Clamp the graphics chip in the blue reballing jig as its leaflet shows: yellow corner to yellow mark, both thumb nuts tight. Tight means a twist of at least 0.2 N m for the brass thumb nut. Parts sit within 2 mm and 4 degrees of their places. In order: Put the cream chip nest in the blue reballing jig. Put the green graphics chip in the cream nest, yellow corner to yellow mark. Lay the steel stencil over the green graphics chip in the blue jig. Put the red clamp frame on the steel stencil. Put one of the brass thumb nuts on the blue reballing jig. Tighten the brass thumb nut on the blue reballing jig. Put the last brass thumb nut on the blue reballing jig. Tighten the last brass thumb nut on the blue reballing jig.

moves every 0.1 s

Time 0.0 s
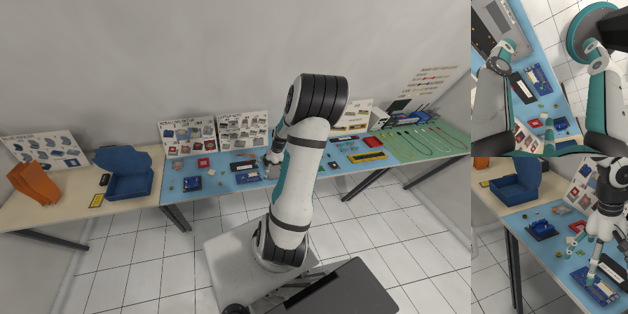C550 R552689385500600500408500462158t500410647i585472647m553573647r447573647l415472647e539548322

R500499499
Ri502499499l498499499
Ri510497495l490497495
Ri519494489l481494489
Ri518494489l482494489
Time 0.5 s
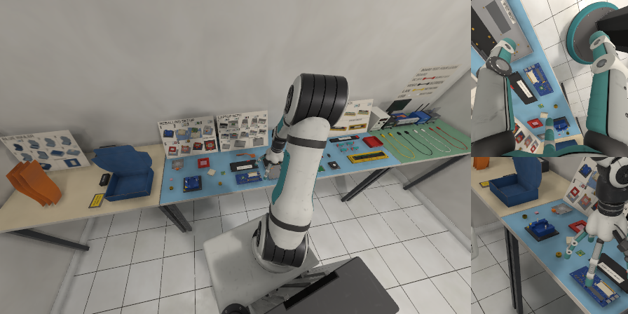C550 R552689385500600500408500462158t500410647i598468640m553573647r447573647l402468640e539548322

Ri516495489l484495489
Ri512496491l488496491
hold
hold
hold
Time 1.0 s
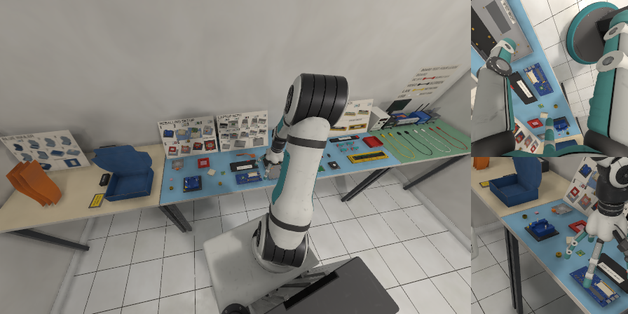C550 R552689385500600500408500462158t500410647i613463629m553573647r447573647l387463629e539548322

R501502499
R501508499e500509500
R500515499e500517498
R500521499e500522500
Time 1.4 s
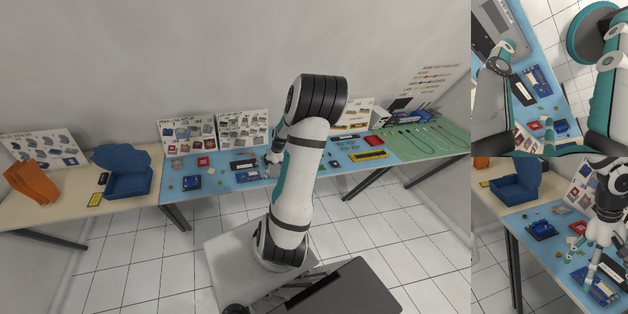C550 R552690385500600500408500462158t500410647i613463629m553573647r447573647l387463629e539547322

R500525499e501523503
R500524499e501522503
R500520499e500520501
R501518499e500519500
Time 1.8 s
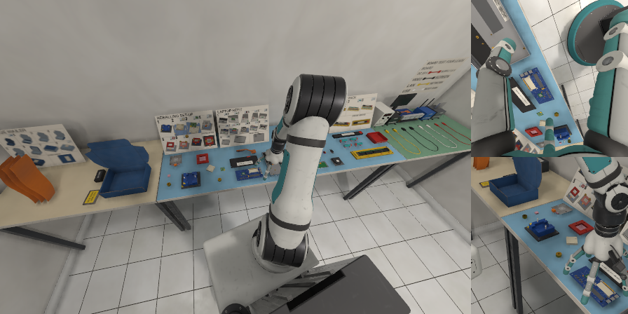C550 R552691385500600500408500462158t500410647i613463629m553573647r447573647l387463629e539549323

R501518499e500519499
R500517499e500519498
R500512499e499516495
Re499508496
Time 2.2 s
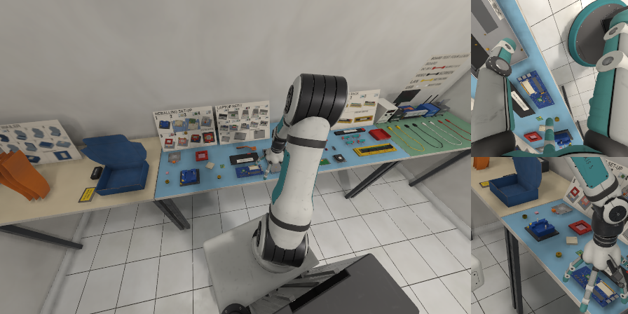C550 R552689385500600500408500462158t500410647i613463629m553573647r447573647l387463629e539547322

hold
hold
hold
hold
hold
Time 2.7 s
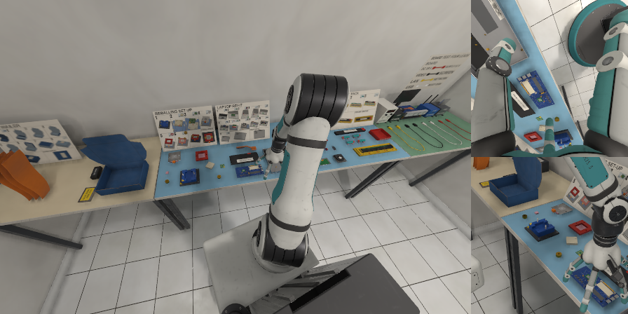C550 R552689385500600500408500462158t500410647i613463629m553573647r447573647l387463629e539548322

B506500494
B516501483
B527502472
B536502463
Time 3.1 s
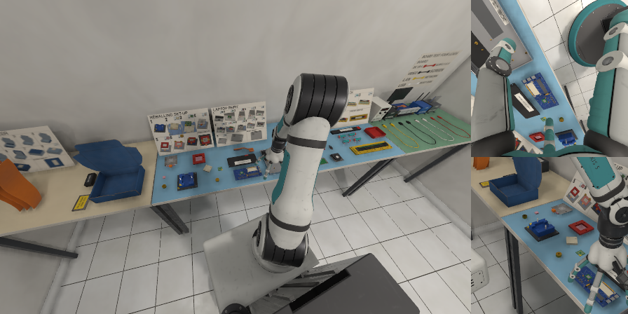C550 R551689386500600500408500462158t500410647i613463629m553573647r447573647l387463629e539548323

B542502458
B544502455
B543502455
B539501458
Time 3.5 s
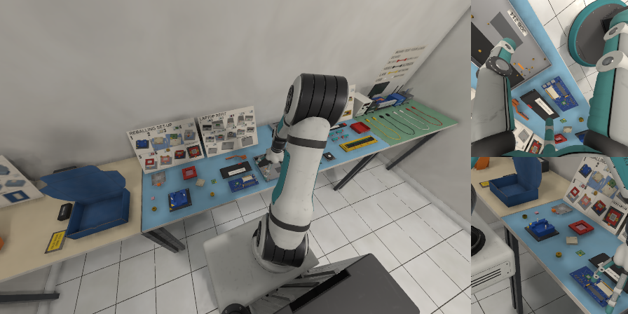C550 R552689385500600500408500462158t500410647i613463629m553573647r447573647l387463629e540548324

B533501465
B524501475
B513501487
R501499497
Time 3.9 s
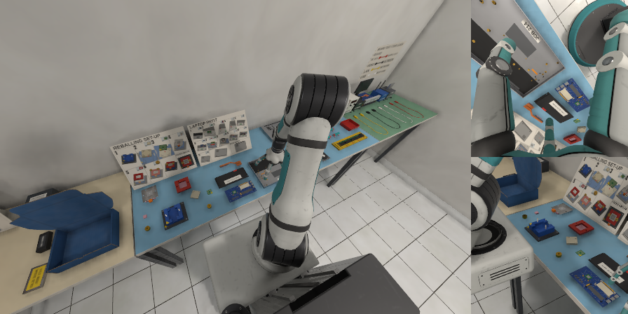C550 R552690384500600500408500462158t500410647i613463629m553573647r447573647l387463629e540548320

hold
hold
hold
hold
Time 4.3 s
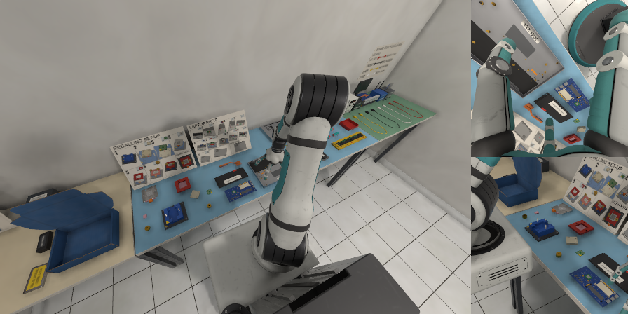C550 R552689385500600500408500462158t500410647i613463629m553573647r447573647l387463629e539548322

hold
hold
hold
R497495498t500504500m498497500r502497500
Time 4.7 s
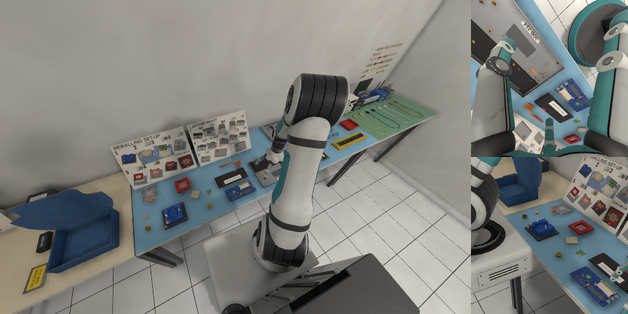C550 R552689385500600500408500462158t500410647i613463629m553573647r447573647l387463629e539548322

R492490498500499500500t500507500m496494500r504494500
R483489496500497500500t500510500m494492500r506492500
R473491494501495500500t500510500m494492500r506492500
R463493492501493501500t500509500m494492500r506492500
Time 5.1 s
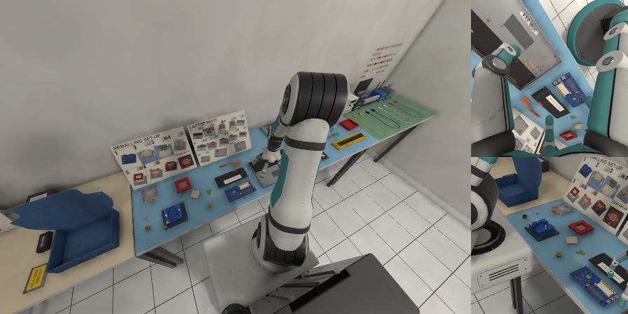C550 R546686384500600500409500459146t500419647i613463629m548565647r452565647l387463629e535545318

R455495491500492501500t500507500m494492500r506492500
R449498489500492501500t500505500m494491500r506491500
R445499489501491501500t500505500m494491500r506491500
R444499488501490502500t500506500m493491500r507491500
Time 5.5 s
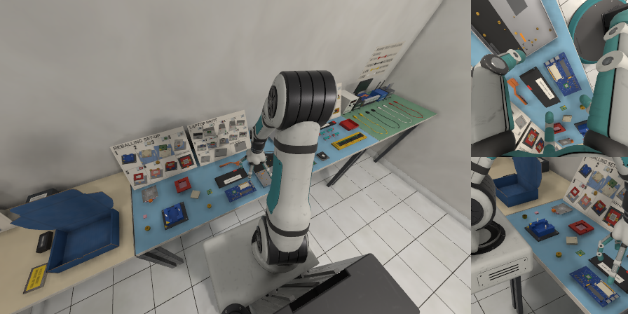C550 R522685380500600501416500446121t500429647i613463629m540554647r460554647l387463629e527543315

R445499489501490502500t500507500m493491500r507491500
R445499489500490502500t500508500m493491500r507491500
R445499489500491502500t500508500m493491500r507491500
R445499489500491502500t500508500m493491500r507491500
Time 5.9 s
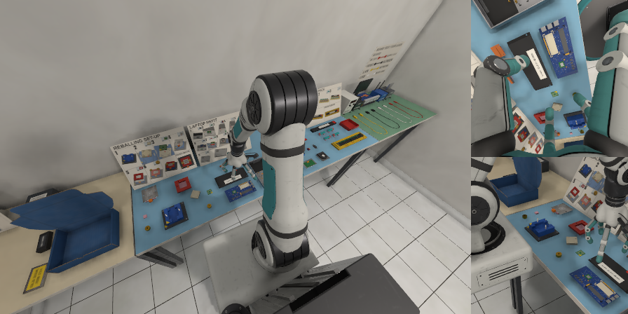C550 R497684375498600502425500434097t500438647i613463629m532543647r468543647l387463629e518543313

R444499489500490502500t500508500m493491500r507491500
R444500489501490502500t500508500m496495500r504495500
R445500489501490502500t500509500m497495500r503495500
R445499490500491502500t500510500m497496500r503496500
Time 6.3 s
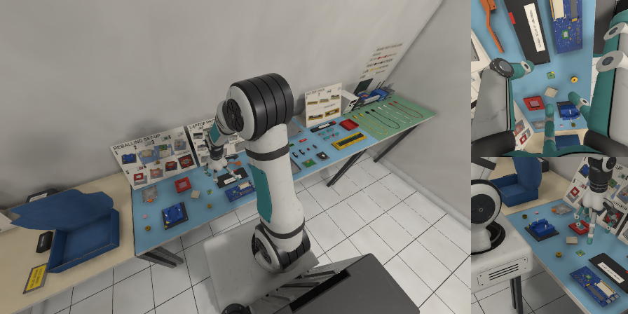C550 R472684371496600502436499423077t500448647i613463629m526536647r474536647l387463629e508545312

R445500490500491502500t500511500
R445503490500490502500t500504499m497496499r503496499
R447508490500490502500t500512496i497501502m493490496r507490496l503501502
R453520491500492502500t500503500i500501500m500500499r500500499l500501500
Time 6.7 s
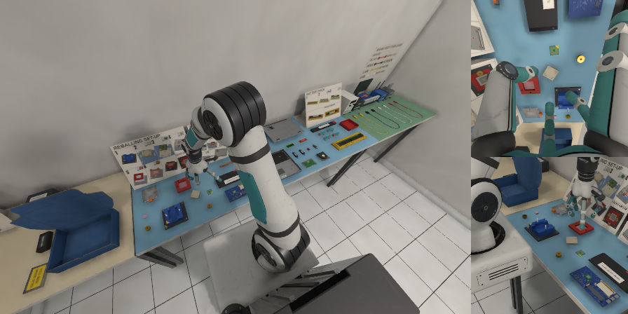C550 R447686366495600502448499415061t500459646i612463630m521530646r478530646l388463630e497550313

R461533493500494502500i501500499m502502501r498503501l499500499
R474541496500496501500m504505502r496505502
R487543498500497501500
R496539499
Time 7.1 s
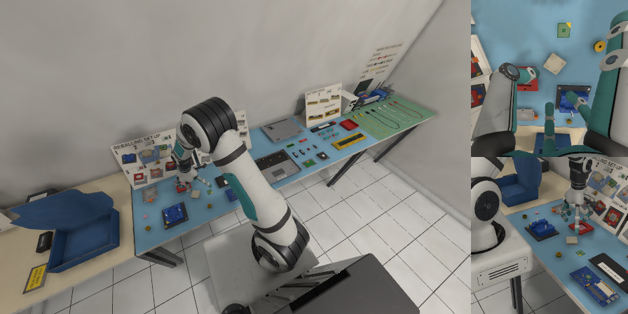C550 R434704364494600501454498411064t500460647i613464629m523532647r477532647l387464629e484561320

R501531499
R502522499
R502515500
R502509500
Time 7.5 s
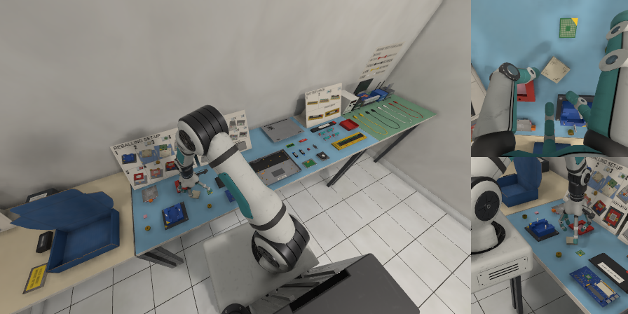C550 R434715364494600501454498411064t500460647i613464629m523532647r477532647l387464629e480568324

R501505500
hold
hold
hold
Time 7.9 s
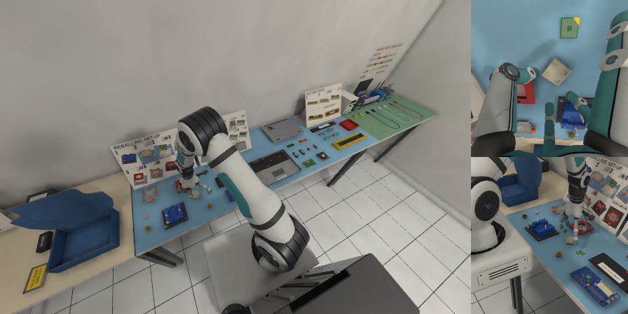C550 R434716364493600501454498411064t500460647i613464629m523532647r477532647l387464629e480569324

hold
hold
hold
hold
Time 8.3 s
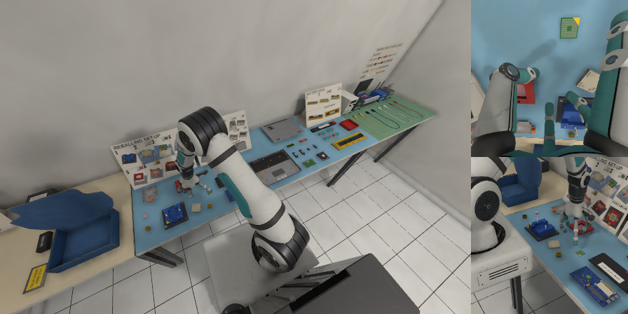C550 R434716364493600501454498411064t500460647i613464629m523532647r477532647l387464629e480569324

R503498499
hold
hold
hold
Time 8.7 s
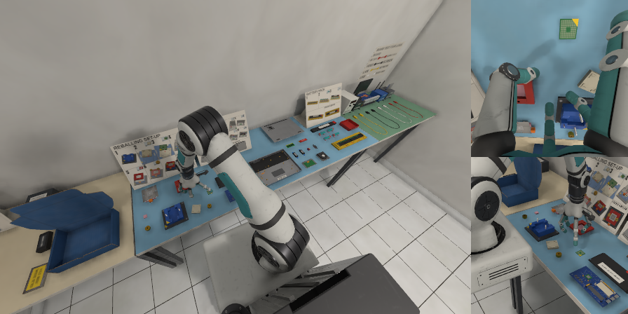C550 R434716364493600501454498411064t500460647i613464629m523532647r477532647l387464629e480569324

R502495496500499500500t500502500m499499500r501499500
R503491490500498500500t500506499i498500502m497496499r503496499l502500502
R504491481500496499500t500502500i499500500m499499500r501499500l501500500
R506494471500495498500t500504499i499500501m498497499r502497499l501500501
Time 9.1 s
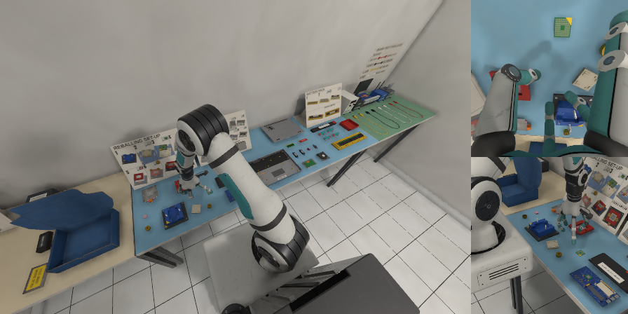C550 R435714361494600501456498410059t500463646i613463629m522530646r478530646l387463629e480566321

R508498463500493497500t500499500i500500499m500501500r500501500l500500499
R509501460500492497500i503499497l497499497
R508506465500493497500i503499497m501501501l497499497
R506510473500494498500
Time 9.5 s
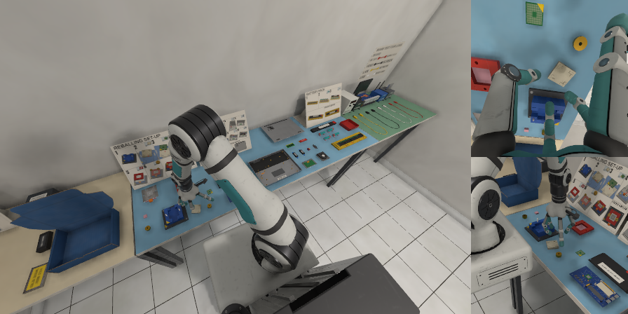C550 R438714344498600501467500406059t500463646i611464631m522530646r478530646l389464631e478562314

R504512484
R503511493499499499500
R502508497
R501504499
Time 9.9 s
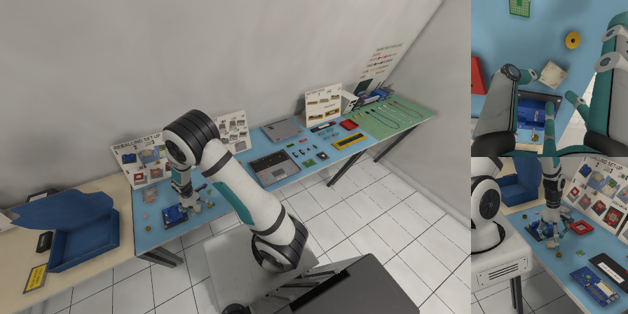C550 R439720339500600500470500405059t500463646i612464630m522531647r478531646l388464630e475565314

hold
hold
hold
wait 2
R501503499
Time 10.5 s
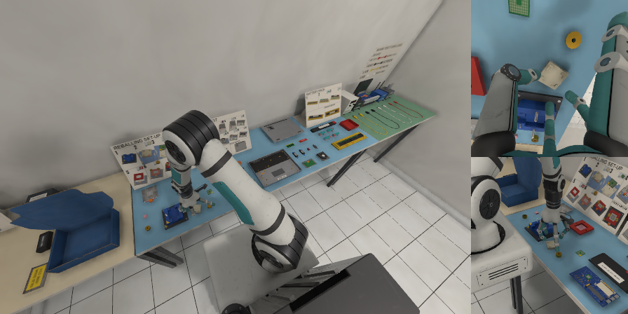C550 R439720339500600500470500405059t500463646i612464630m522531647r478531646l388464630e475565314

R501508499
R500513500
R500516500
R501514499
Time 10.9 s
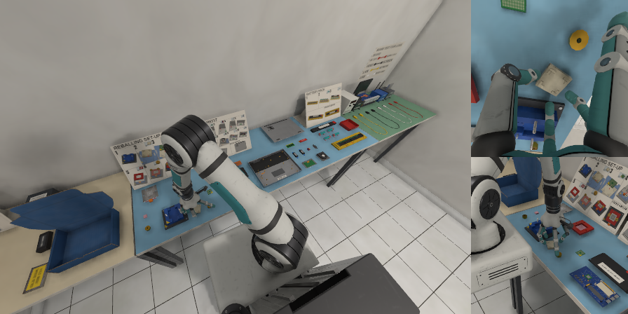C550 R439726339500600500470500405059t500463646i612464630m522531647r478531646l388464630e472569316

R502510499
R501505500
R501502500
hold
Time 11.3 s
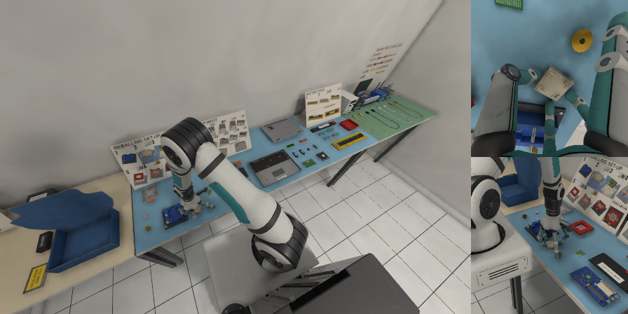C550 R439729339500600500470500405059t500463646i612464630m522531647r478531646l388464630e471572317

hold
hold
R501500500
R501501500
R501501500
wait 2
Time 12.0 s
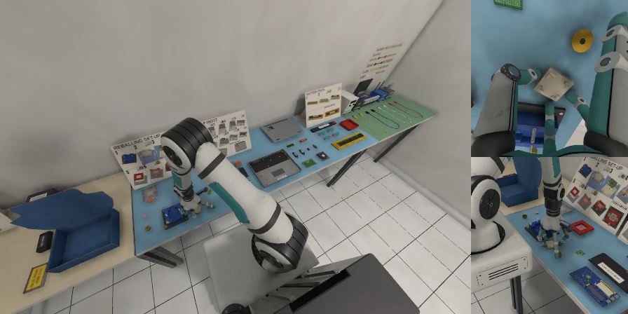C550 R439729339500600500470500405059t500463646i612464630m523531647r478531646l388464630e471572317

Rt500503500i501500499m497497500r501498500l499500499
Rt500504500m497496500r502497500
Rt500504500r502497500
R501501500t500504500m496495499r502497500
Rt500504500r502497500
